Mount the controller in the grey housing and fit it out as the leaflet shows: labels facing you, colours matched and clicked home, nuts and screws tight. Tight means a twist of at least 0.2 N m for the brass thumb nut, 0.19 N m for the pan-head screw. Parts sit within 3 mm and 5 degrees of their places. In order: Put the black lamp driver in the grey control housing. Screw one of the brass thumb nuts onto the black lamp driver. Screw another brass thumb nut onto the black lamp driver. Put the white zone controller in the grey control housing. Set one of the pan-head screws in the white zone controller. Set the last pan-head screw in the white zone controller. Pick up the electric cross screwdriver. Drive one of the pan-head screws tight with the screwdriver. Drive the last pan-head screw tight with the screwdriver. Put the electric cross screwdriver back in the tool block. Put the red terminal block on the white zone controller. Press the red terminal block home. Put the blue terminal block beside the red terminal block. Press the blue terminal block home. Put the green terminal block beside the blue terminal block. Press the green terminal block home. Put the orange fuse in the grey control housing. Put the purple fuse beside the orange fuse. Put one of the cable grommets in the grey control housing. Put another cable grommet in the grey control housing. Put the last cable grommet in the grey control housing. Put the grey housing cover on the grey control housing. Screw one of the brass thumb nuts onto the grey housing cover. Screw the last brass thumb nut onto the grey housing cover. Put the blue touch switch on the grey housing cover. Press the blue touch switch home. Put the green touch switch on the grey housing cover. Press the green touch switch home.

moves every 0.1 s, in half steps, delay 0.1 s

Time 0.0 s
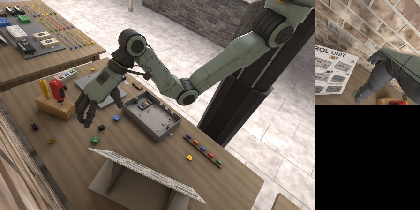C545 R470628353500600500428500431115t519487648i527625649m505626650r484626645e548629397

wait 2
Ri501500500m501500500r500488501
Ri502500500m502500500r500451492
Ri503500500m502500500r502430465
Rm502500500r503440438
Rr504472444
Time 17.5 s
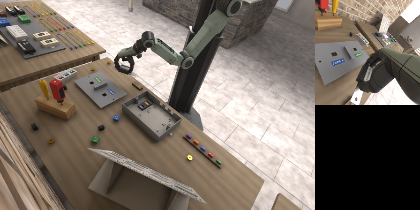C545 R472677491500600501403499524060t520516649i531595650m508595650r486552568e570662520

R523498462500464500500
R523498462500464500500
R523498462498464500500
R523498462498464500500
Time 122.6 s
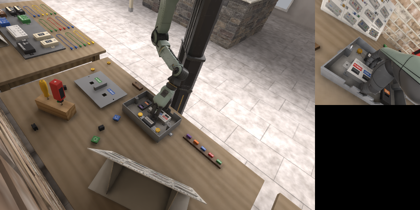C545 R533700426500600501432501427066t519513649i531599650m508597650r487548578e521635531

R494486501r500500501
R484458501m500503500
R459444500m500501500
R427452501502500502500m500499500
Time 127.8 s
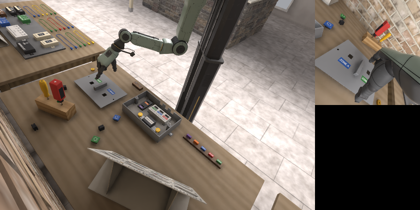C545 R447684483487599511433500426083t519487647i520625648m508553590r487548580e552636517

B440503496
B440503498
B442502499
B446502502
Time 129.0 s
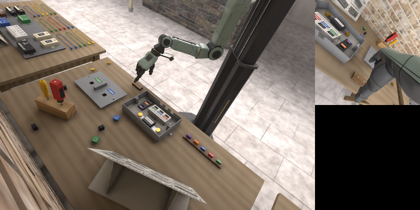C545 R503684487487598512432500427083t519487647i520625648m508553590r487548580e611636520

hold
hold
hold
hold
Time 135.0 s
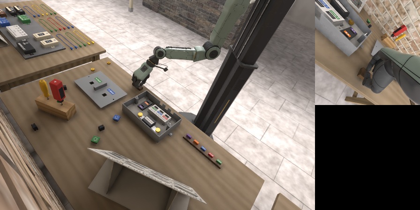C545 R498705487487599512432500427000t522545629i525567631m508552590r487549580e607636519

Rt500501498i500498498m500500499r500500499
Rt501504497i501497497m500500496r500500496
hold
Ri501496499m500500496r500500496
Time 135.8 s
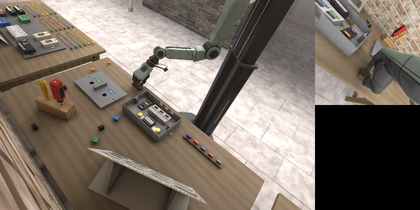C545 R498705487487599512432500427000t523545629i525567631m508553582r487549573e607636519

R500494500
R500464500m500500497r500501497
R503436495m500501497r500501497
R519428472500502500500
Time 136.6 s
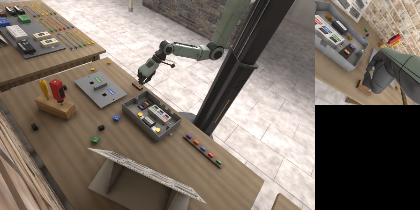C545 R507688474487598512430500429000t523544629i525567631m508554576r486551568e612636519

R559498412500504500500
R559500412498504500500
R561500411498506498500
R561500411
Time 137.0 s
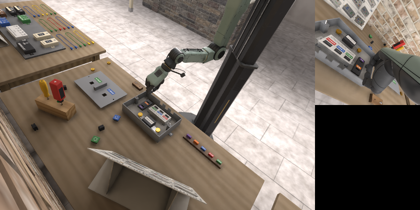C545 R520687454488598513427500431000t523544629i525567631m508554576r486551568e616636521

R559500412498504498500
R558500414498504500500
R559502412500504500500
R559508412500504498500
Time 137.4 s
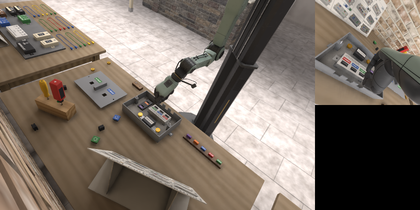C545 R533687435488598514425500434000t523544629i525567631m508554576r486551568e614636518

R558518416498504498500
R550536426498504498500
R540552438500504498500
R525558464
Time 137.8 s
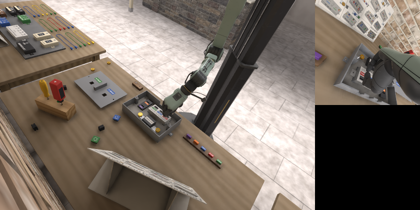C545 R545693417489598514422500437000t523544629i525567631m508554576r486551568e610636510

R510552488
R502530500
hold
R500500502
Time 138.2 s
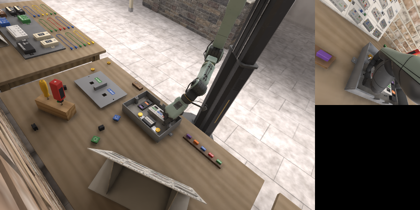C545 R547702413489598514422500438000t523544629i525567631m508554576r486551568e609635506

hold
hold
hold
hold
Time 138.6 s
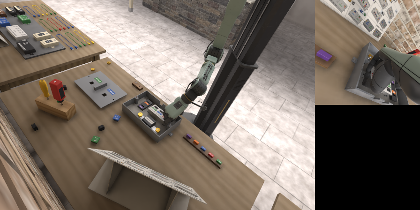C545 R547702414489598514422500437000t523544629i525567631m508554576r486551568e609635506

R500504500
R500508498
R500508498
R500506500
R500506500
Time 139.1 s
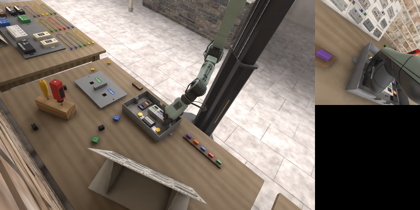C545 R547703413489598514422500437000t523544629i525567631m508554576r486551568e609635506

hold
hold
R500500500
hold
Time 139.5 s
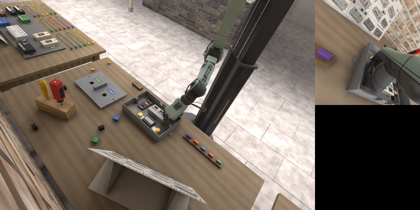C545 R547704413489598514422500437000t523544629i525567631m508554576r486551568e609635506

hold
hold
R500502502
R500504502
R500506500
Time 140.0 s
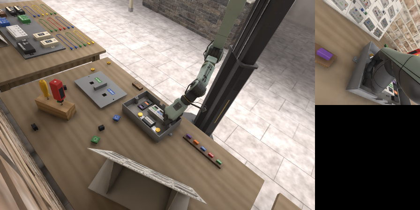C545 R547705413489598514422500437000t523544629i525567631m508554576r486551568e609635506

hold
R500502500
hold
hold
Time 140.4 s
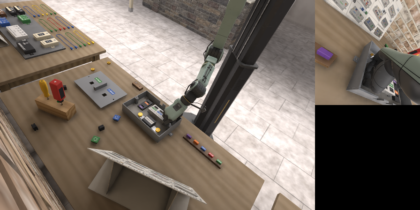C545 R547705413489598514422500437000t522545629i525566630m508554576r486551568e609635506

hold
R498500500
R498500498
hold
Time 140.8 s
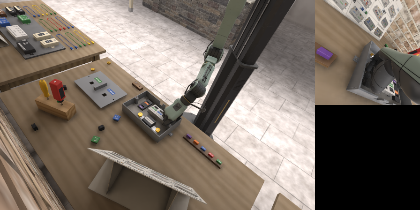C545 R547705413489598514422500437000t522545629i525566630m508554576r486551568e609635506

hold
hold
R498500498
R498500498498500500500
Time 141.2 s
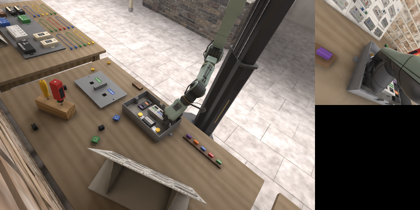C545 R547705413489598514422500437000t522545629i525566630m508554576r486551568e609635505

hold
hold
hold
R500500502
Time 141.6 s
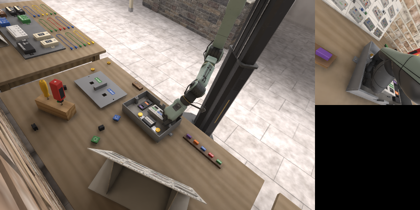C545 R546705413489599513422500437000t522545629i525566630m508554576r486551568e609635505

R501498504
hold
R499500504
hold
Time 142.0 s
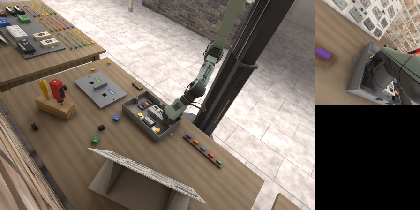C545 R546705413489599513422500437000t522545629i525566630m508554576r486551568e609635506

R498500502
hold
hold
Rt500503499i501496498
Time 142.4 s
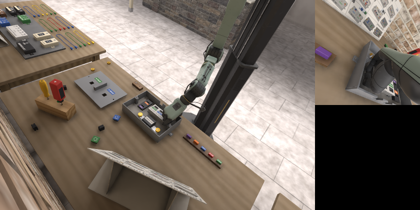C545 R546705414489599513422500437000t522545629i525566630m508554576r486551568e609635506

Rt499502500i500497499m500499502r501500501
Rm500499504r501499503
Rt501502498i500498499m500499504r500499504
Rm500499504
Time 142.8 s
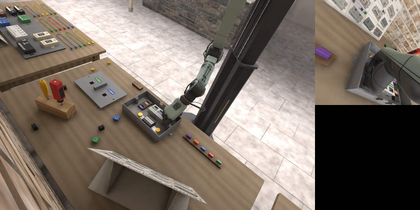C545 R546705414489599513422500437000t521545629i525566631m508553579r487551569e609635506

hold
Rt501503499r500499501
hold
hold
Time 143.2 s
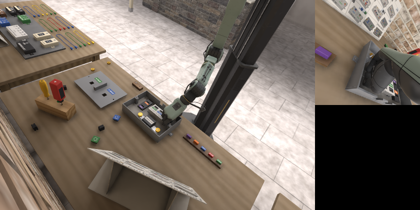C545 R546705414489599513422500437000t522545629i525566631m508552581r486550572e609635506

hold
R500502500t501504498i501497498m500501499r500501499
Ri501496498m500501497r500501498
Rt501505498r500501497
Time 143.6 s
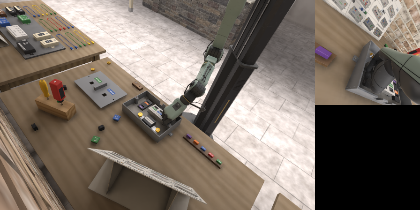C545 R546705414489599513422500437000t522545629i525566631m508553581r486550572e609635506

Rt500504498i500497498
Rt500503499i500498499r501500500
Rm500499502r500499502
R500502500
Rm500500503r500500502
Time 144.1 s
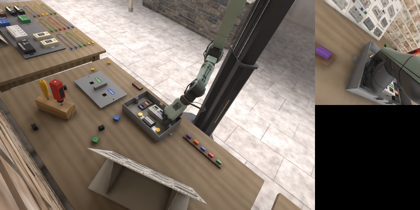C545 R546705414489599513422500437000t522545629i525566631m508553579r487550570e609635506

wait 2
Rt500501499i500499499
Rt501500500i500500501m500500499r500500499
Rt500499500i500501500
hold
Rt500498500i500502500
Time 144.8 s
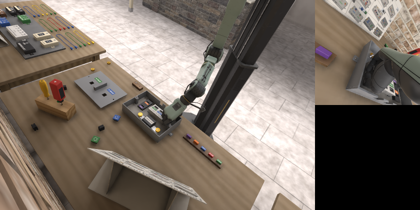C545 R546706414489599513422500437000t522544629i525567631m508553581r487550571e609635506

Rt500497500i499504500m500500502r500499503
Rt500495500i499506500m500498504r500499505
Rt500497500m500499506r500499506
Rm500500506r500499505
Rm500500503
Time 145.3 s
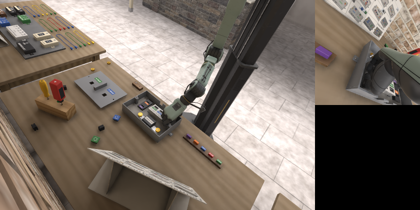C545 R546706414489599513422500437003t522540629i524572631m508552585r487549576e609635506

Rm500500503r500500502
Rm500500502r500500501
hold
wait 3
R498466500t501499500i500501500
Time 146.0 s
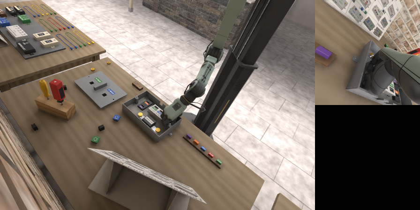C545 R546706414489599513422500437004t522540629i524573631m508552590r487548579e609635506

R495434507
R481426526499500496500t500499500
R464434551497498495500
R451452570494496493500
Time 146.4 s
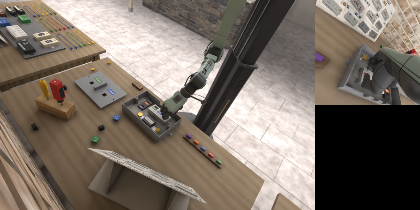C545 R543693418491599512422500437005t522539629i524574631m508552590r487548579e610635509

R443474579492496491500
R440490584492496491500
R440496584492496491500
R440498582492496491500
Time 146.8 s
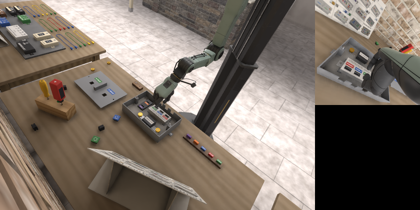C545 R531688435497600505425501434005t522539629i524574631m508552590r487548579e612636517

R442502582494498493500
R442502582492498493500
R440500582492496491500
R440500584492496491500
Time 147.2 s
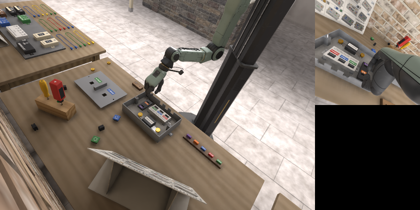C545 R519688454503600498427501432005t522539629i524574631m508552590r487548579e612636519

R440500584494496493500
R440500584494496493500
R440500584492496491500
R440502584492496491500
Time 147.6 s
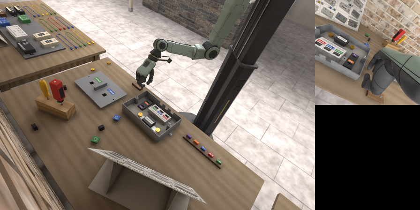C545 R506688472510599492429501429005t522539629i524574631m508552590r487548579e604636518

R440506582492498493500
R441514580494498493500
R448524572494496493500
R462534553495498495500
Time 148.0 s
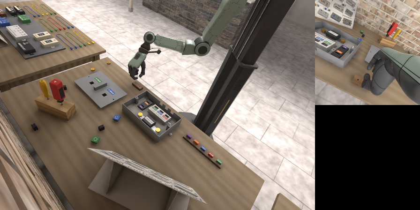C545 R493690490516598485431500427005t522539629i524574631m508552590r487548579e590633521

R480538531
R492526512502500500500
hold
hold
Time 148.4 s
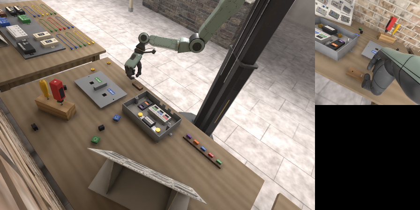C545 R489696496518597484432500427005t522539629i524574631m508552590r487548579e581630523

R502500500500500500500
hold
hold
hold
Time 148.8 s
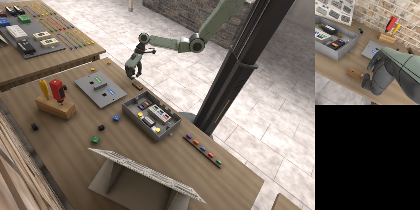C545 R489696496518597484432500427005t522539629i524574631m508552590r487548579e581630523

hold
R507520492
R509540486
R508542488
R501530496
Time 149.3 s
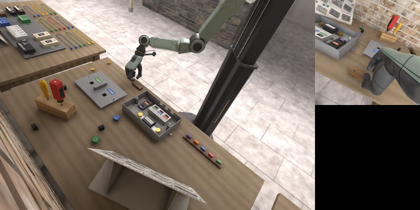C545 R491701495518597484432501427005t522539629i524574631m508552590r487548579e581630523

R500514500
hold
hold
hold
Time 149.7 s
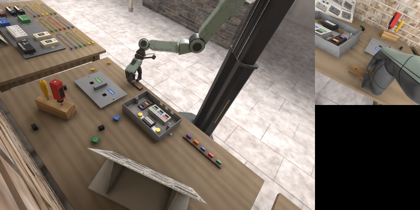C545 R491705494518597484432500427005t522539629i524574631m508552590r487548579e581630523

Rt500502500i500498500
Rt500505500i500495500
hold
Rt500504500i501495500
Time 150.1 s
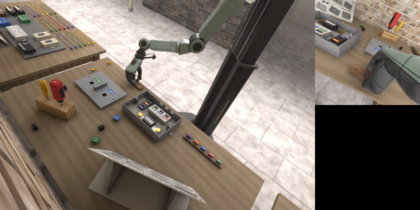C545 R491705494518597484432500427001t522542629i524571631m508552590r487548579e581630523

Rt500503500i501495500
Rt500503500i501495500
Rt500504500i500495500
Rt500500499i500499499
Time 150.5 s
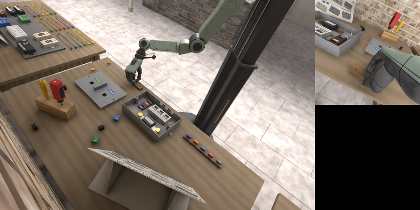C545 R491705494518597484432500427000t522545630i525566631m508552590r487548579e581630523

Rt501502497i501497497m500500498r500500499
Rt501504496i501496496m500499496r500500496
Ri501496498
Rt500505498m500500496r500500496
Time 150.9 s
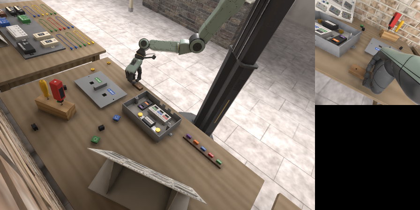C545 R491705494518597484432500427000t522544628i525566630m508552587r487548577e581630523

Rm500500496r500500497
Rm500500496r500500497
Rm500500496r500501497
R500496500m500500496r500501497
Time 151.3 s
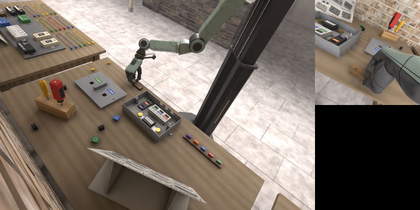C545 R491705494518597484432500427000t522545629i525566631m508551582r487548573e581630523

R500468500
R503438495m500501497r500501497
R515430472
R528438447500502500500
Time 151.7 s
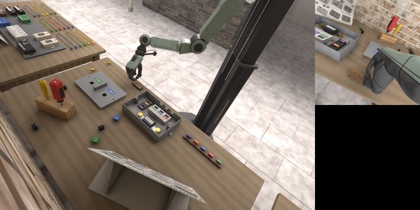C545 R491696493517597484432500427000t522545629i525566631m508552578r487550569e583631523

R540458426500504500500t501504498i500495497m500501498r500501498
R545476413500504498500
R547492410500504498500
R547498410498504500500
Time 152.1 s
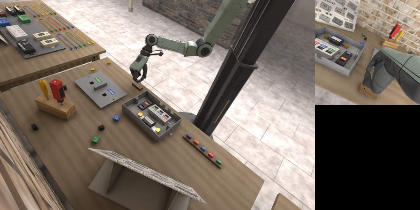C545 R500687476517597484430501429000t522544629i525566631m508553576r487551567e592634519

R548500410498504500500
R547502410498504500500
R547508410498504500500
R545520415498504498500
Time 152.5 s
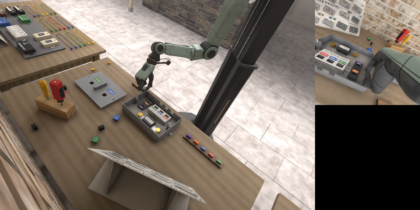C545 R510688456516597484427501431000t522544629i525566631m508553576r487551567e601635516

R540538426498504498500
R531554442498504500500
R517556466
R508550488
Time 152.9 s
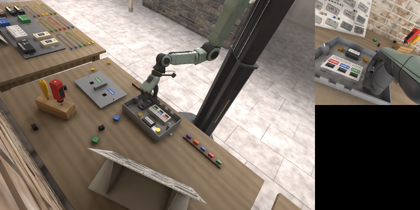C545 R518697441517597483426501433000t522544629i525566631m508553576r487551567e604635514

R502530500
R500510502
hold
hold
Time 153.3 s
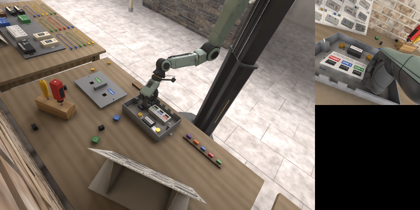C545 R518702440516597482426500433000t522544629i525566631m508553576r487551567e603635514

hold
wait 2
R500504500
R498508500
R498508500
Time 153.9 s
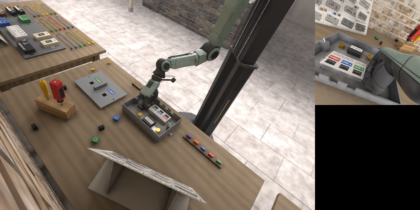C545 R518703440516597482425500433000t522544629i525566631m508553576r487551567e604635514

R500506500
R500504500
hold
R500502500
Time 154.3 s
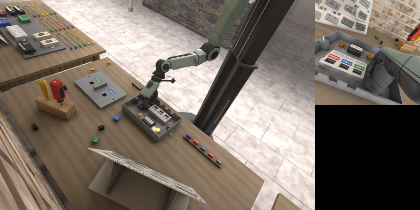C545 R518704440516597482425500433000t522544629i525566631m508553576r487551567e603635514

hold
hold
R500504500
R500506500
